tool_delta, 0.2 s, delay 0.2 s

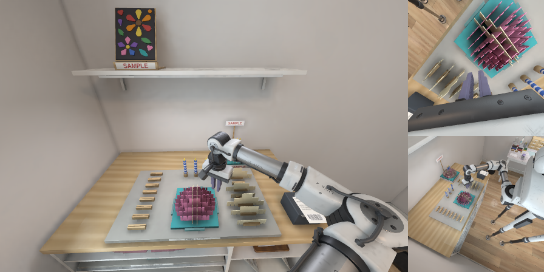R 52 474 400, 0 100 1, -88 -1 48, 12. Base. Camera 620, 0 49 87, 100 0 0

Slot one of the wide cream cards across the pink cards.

R468444501501500562500 B500500500
